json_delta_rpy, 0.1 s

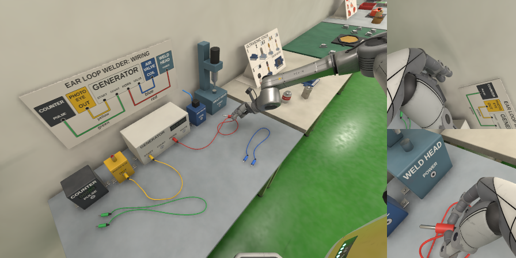R 626 -449 82, 47 58 -67, 44 -81 -39, 1, tips 18 39 122, 21 64 124, 7 48 68, -11 47 60. L 534 384 475, 62 -77 -14, -66 -61 44, 104, tips 9 10 133, 25 -112 135, 6 -113 135, -11 -113 131. Base. Camera 248 144 704, 54 -45 -71, -70 -71 -7

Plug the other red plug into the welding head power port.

{"right": {"position": {"x": 6.9, "y": -16.3, "z": -3.0}, "rotation": {"roll": 0.1, "pitch": 0.3, "yaw": -3.9}, "grip": 0.00}}
